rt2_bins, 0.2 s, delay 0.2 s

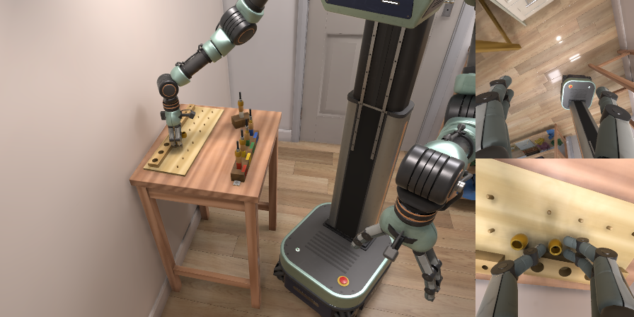R 380 -551 28, 3 3 -100, 72 70 4, 26, tips 0 -22 145, 12 21 146, -12 21 146. L 524 334 253, 0 0 -100, 0 -100 0, 126, tips 0 75 145, 12 -74 147, -12 -74 147. Base. Camera 972 410 850, -52 -56 -65, -69 72 -6

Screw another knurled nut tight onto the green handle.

0 128 128 128 128 128 128 219 128 129 128 128 127 128 128 127 128 128 128 128 128 128 128 0 128 128 128 128 128 128 128 128 128 128 128 128
